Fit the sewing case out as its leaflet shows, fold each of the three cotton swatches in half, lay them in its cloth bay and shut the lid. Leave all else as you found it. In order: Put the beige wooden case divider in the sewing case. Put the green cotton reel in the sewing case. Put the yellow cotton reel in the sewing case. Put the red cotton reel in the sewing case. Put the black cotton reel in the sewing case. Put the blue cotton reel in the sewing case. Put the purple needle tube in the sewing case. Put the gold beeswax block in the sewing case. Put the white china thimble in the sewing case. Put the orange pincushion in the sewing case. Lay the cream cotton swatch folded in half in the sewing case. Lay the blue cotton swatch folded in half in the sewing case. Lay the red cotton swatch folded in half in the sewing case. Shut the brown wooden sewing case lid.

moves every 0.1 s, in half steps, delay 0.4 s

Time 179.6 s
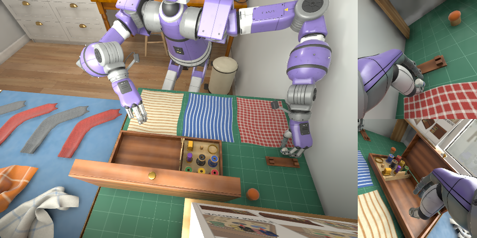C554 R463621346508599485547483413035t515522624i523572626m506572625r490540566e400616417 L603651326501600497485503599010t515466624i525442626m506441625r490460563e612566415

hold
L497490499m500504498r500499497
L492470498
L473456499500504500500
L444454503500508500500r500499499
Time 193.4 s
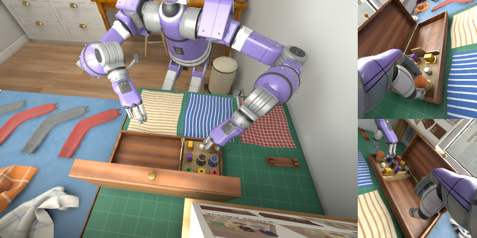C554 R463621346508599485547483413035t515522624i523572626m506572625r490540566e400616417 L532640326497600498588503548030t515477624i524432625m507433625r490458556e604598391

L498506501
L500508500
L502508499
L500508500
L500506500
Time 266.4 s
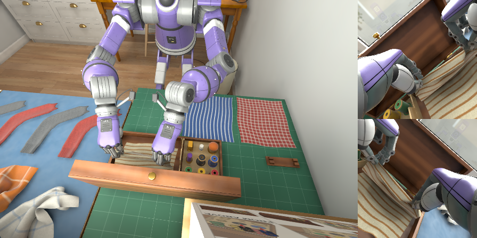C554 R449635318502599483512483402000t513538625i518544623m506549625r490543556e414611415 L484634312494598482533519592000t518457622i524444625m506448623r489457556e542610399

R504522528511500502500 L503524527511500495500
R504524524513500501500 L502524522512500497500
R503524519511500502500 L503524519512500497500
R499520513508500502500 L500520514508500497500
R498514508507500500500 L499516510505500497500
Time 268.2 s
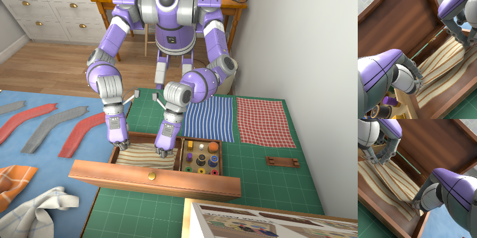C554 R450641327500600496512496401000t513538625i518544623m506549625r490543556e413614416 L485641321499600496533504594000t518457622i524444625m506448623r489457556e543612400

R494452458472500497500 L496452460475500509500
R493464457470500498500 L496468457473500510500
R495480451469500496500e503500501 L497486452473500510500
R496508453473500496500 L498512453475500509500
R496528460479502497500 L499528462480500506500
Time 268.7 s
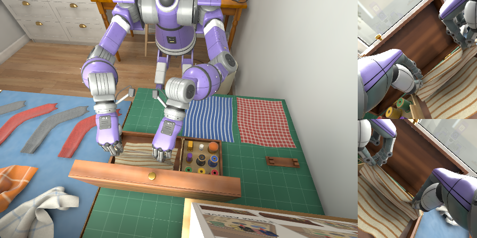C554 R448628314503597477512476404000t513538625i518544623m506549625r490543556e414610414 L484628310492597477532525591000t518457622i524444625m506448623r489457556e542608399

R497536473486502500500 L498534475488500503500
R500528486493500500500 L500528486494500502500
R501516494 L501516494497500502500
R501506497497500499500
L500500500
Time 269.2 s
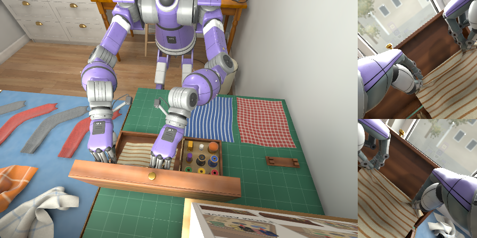C554 R447628302505589456510455411000t513538625i518544623m506549625r490543556e417612414 L483628298485589458530545584000t518457622i524444625m506448623r489457556e540611399

R498500501
hold
hold
hold
hold
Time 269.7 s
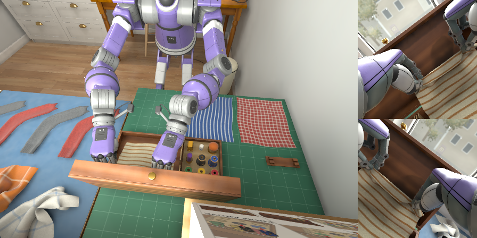C554 R447631301505588453510453413000t512538625i518544623m506549625r490543556e418613414 L483631297484588456530547583000t518457622i524444625m506448623r489457556e539612400

R500500512508500502500 L500500512508500497500
R502500525516500502500 L502500525516500495500
R502502537525500503500 L502502537523500492500
R505508544533500503500 L502508544528500489500
R504518547531500504500 L502518547528500489500
R504528543527500504500 L504528543525500491500
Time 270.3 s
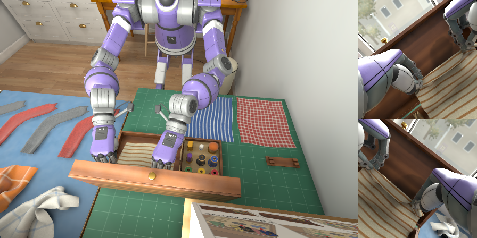C554 R447631303505590458510457410000t513538625i518544623m506549625r490543556e417613414 L483631299486591461530542586000t518457622i524444625m506448623r489457556e540612400

R503538538523500502500 L504538540523500492500
R504540536520500501500 L504540536519500492500
R505538533518500502500 L503538534517500494500e508506502
R504532528517500504500 L502532529516500495500
R504526524513500501500 L504524524512500497500
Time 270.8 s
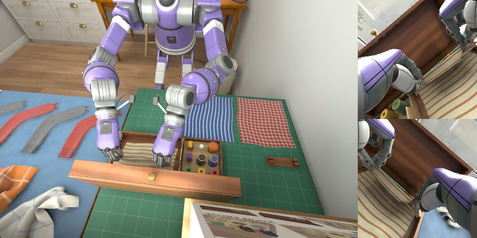C554 R448637315502598481511481403000t512538625i518544623m506549625r490543556e415612415 L484637312494598482533519593000t518457622i524444625m506448623r489457556e541611400

R502518518510500501500 L502518518509500496500
R501510509 L501510509
hold
hold
hold
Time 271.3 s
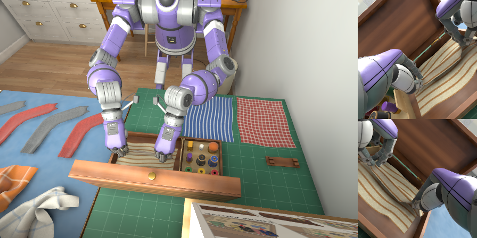C554 R449645323501600493511493401000t512538625i518544623m506549625r490543556e415615416 L485645319498600494533506594000t518457622i524444625m506448623r489457556e543613400

R500500504503500501500 L502500503503500501500
R501502509506500501500 L503500508504500500500
R501504516507500500500 L501504513506500498500
R501506521507500500500 L501508516508500497500
R501510516 L501510513
R500510507503500501500 L503510508
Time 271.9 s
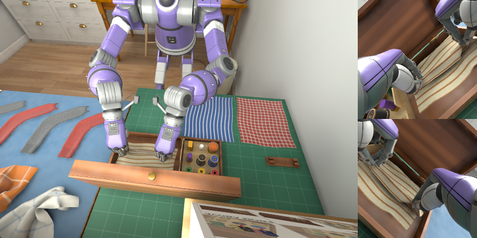C554 R449645324500600496511496401000t512538625i518544623m506549625r490543556e415615416 L485645320498600496533504594000t518457622i524444625m506448623r489457556e543613400

R499508503
R500502500 L500502500
hold
hold
Rt505527489i502493497m499489494 Lt500488495i498508497m500506497
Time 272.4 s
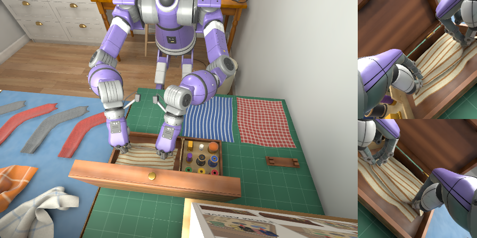C554 R450647328500600500511500401000t512538625i518544623m506549625r490543556e414616417 L486647323500600500533500594000t518457622i524444625m506448623r489457556e543614401

Rt504515494i503500500m499498497r500499503 Lt499497499i499502499m500499500r501502504
Rt503499498i503511501m501509499r500498508 Lt498508502i500496500m500492501r501503506
Rt503491500i503519503m502513500r500499507 Lt497513503i500493501m500489502r501504508
Rt503489500i502518501m502512500r500499506 Lt497515503i501493501m500489502r500501507
Rt501491501i502511501m500507501r500499504 Lt499508501i500496501m500495501
Rt500497500m500502500 Li500499500
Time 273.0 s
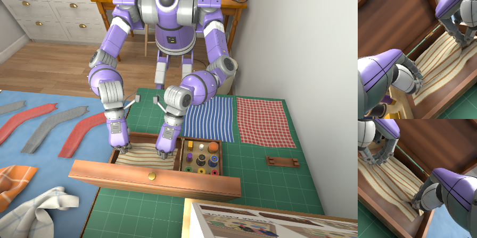C554 R450647328500600500511500401000t512540624i521545624m504551625r490542558e414616417 L486647323500600500533500594000t518457622i523443625m506447624r490458558e543614401

hold
Lt500499500
hold
hold
hold
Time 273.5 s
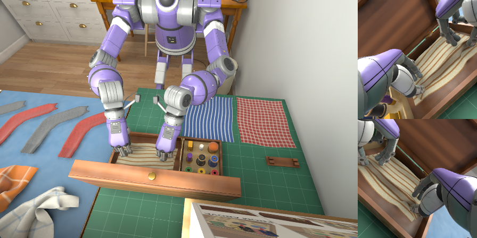C554 R450647328500600500511500401019t515530624i524564626m506564625r490540566e414616417 L486647323500600500533500594018t515470624i523437625m506436626r490460566e543614401

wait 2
R500488500t500496500i500504499m500503500e494490499 L500488500t500504500i500496500m500496500
R500476500e493484497 L500474500
R501460502i500503500m500503500 L500460500
R502454503 L502454503
R503446505497500499500 L503448508498500501500
R505448511494500499500 L505448511496500500500
R505450516493500500500 L507450515494500502500
R506452517493500500500 L508454516492500503500
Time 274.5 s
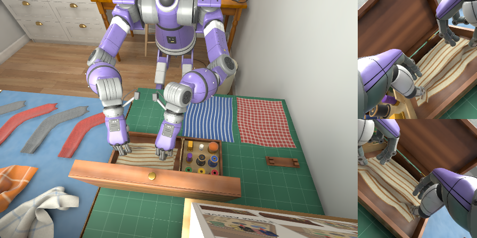C554 R450641328500600500511500401026t515526624i524567625m506567625r490540566e413613416 L486642323500600500533500594025t515473625i523433625m506433626r490460566e543611400

R507464515494500499500 L507464515
R505476511494500499500 L507476510497500502500
R503490505 L503488505
hold
R500500500 L500500500
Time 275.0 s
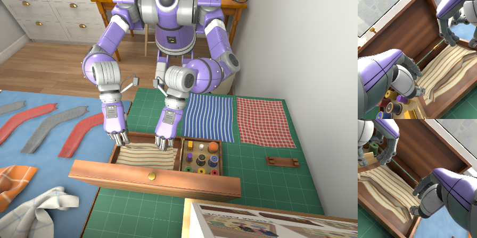C554 R451628331500600494511494401026t515526624i524567626m506567625r490540566e410610416 L487629326498600495533506594026t515473625i523433626m506432626r490460566e548609400

hold
R500502500 L498502501
R498512494503500501500 L498512497
R498524489 L497524492502500499500
R496536483504500500500 L496540491503500498500
R495548482506500501500 L496548491505500497500
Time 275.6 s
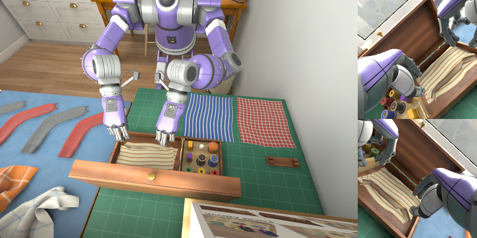C554 R452626332501600493511492401026t515526624i524567626m506567625r490540566e410610416 L488626327497600494533507594026t515473625i523433626m506432626r490460566e549609400

R495554484506500501500 L496554491506500498500
R495554489 L497554492504500500500e492512503
R497554492503500501500 L497554495503500498500e495512503
R500554496504500500500 L498552497503500498500
R499544498 L497544499
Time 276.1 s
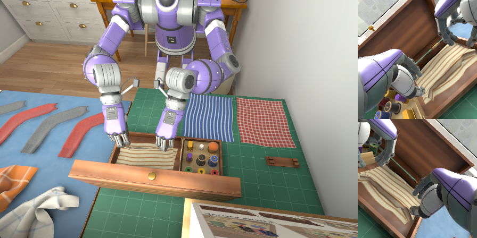C554 R451635329500600497511497401026t515526624i524567626m506567625r490540566e413612416 L487635326499600497533503594026t515473625i523433626m506432626r490460566e546612400

R497528499 L499528498
R498514501
L500504500
hold
hold
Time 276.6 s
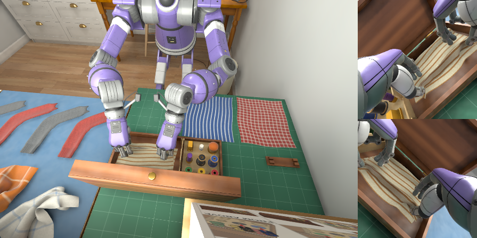C554 R450648327500600500512500401026t515526624i524567626m506567625r490540566e414617417 L486648325500600500533500594026t515473625i523433626m506432626r490460566e545615401

Rt500502500i500497500m500497500 Lt500496500i500503500m500503500
Rt500504500i500494500m500495500 Lt500494500i500505500m500506500
Rm500495500 Lt500494500i500505500
Rt500504500i500494500m500495500 Lt500495500i500506500m500506500
Rt500503500i500494500m500495500 Lt500495500i500506500m500506500
Rt500503500i500494500m500495500 Lt500495500i500506500m500506500
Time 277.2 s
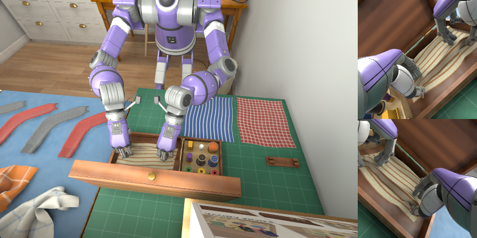C554 R450649327500600499511499401024t515527624i524566626m506566625r490540566e414617417 L486649325500600500533500594023t515472625i524434626m506434626r490460566e545616402

Rt500503500i499494500m500495500 Lt500495500i500506500m500506500
Rt500504500i499494500m500495500 Lt500495500i500506500m500506500
Rt500504500i500494499m500495500 Lt500495500i500506500m500506500
Rt500504500i500493499m500495500 Lt500495500i500507499m500506499
Rt500504500m500495500 Lt500493499i500507498m500506499
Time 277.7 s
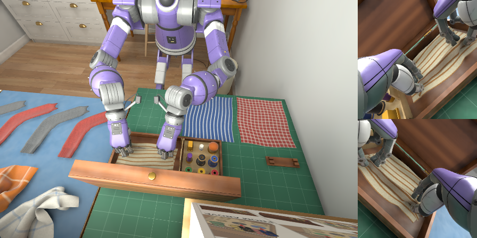C554 R450649327500600499511499401010t515532624i524556626m506558625r490540566e414617417 L486649325500600500533500594005t515464625i524443626m506443626r490460566e545616402

Rt500504500m500495500
Rt500505500m500495500 Li498504499m499504498
Rt500506500 Lt500488496i497506498m499506496r500500498
Rt500507500 Lt501484494i497508497m499509495r500500497
Rt500507498m499496498r500500499
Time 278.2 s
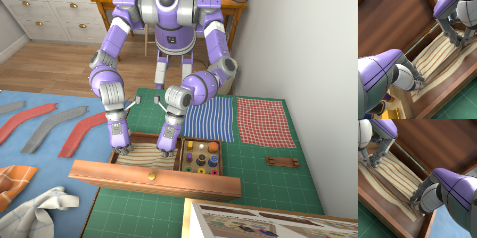C554 R450649327500600499511499401000t515537624i524549625m506550626r490540566e414617417 L486649325500600500533500594000t515461626i525449626m507449627r490460566e545616402

Rt500511496i498495498m499494496r500500498 Lr500500497
Rt501515494i497492497m499491495r500500497 Li497508497r500500497
Rr500500497
Rr500500497 Lr500500497
Rr500500497
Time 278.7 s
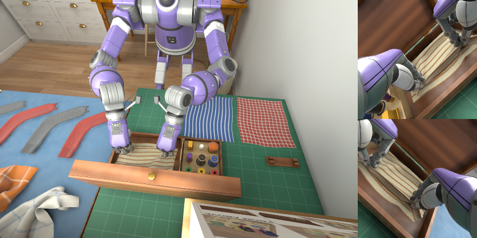C554 R450649327500600499511499401000t516538626i525550626m506549627r490540566e414617417 L486649325500600500533500594000t515461625i525450626m507449627r490460563e545616402

Rr500500497 Lr500499497
Rr500500497 Lr500499497
Rr500501497
Rr500501497 Lr500499498
hold
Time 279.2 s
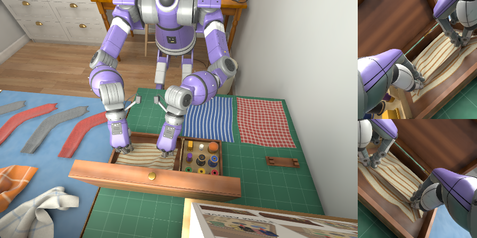C554 R450649327500600499511499401000t516538625i524549625m508548626r490540561e414617417 L486649325500600500533500594000t515461625i525450626m507449627r490459559e545616402

Rr500501498 Lr500498499
hold
Rr500501499
Rr500501499
hold
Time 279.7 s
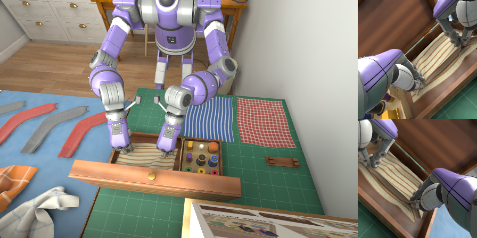C554 R450649327500600499511499401000t516538625i524549625m508548626r490542556e414617417 L486649325500600500533500594000t515461625i525450626m507449627r490456555e545616402

hold
R498488494496500500500 L500488493497498502500
R499474487491502501500 L499476484492498503500
R498460478486504500500e495482496 L500462474486496504500
R499452472482504498500 L501456468482496505500
R498448468479504497500 L502452466480496506500
R497452466477502498500 L501454464480498506500
R496452464477500498500 L501452464479500509500m499508496
R496452464477500498500 L502452463478500507500
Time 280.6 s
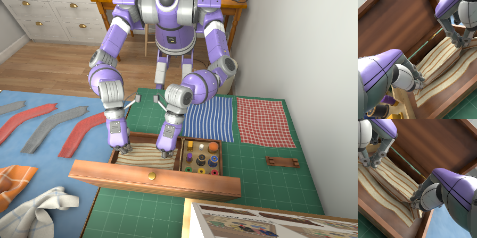C554 R450643324500600492510492401000t516538625i524549625m508548626r490543555e413614416 L486643320498600493531508595000t515461625i525450626m507449627r490456555e545613401

R498458461477500498500 L503456460478500507500
R498468456476500499500 L502464456477500508500
R498494453476500499500 L503490453477500508500
R497518452476500499500 L505516452476500506500
R498538463484500498500 L503540457482500505500
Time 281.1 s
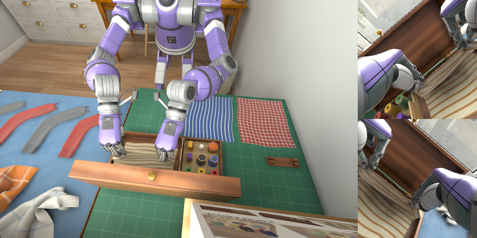C554 R449630314502596472508472404000t516538625i524549625m507548626r490543555e415611415 L486630310492596474529527592000t515461625i525450626m507449627r490456555e544610400

R498540482 L500548471488500503500
R499528513510500501500 L502536503506500498500
R502516537525500503500 L505518533522500493500
R505514549533500503500 L505510549531500489500e515486497
R505526549534500504500 L507520551533500488500e511486495
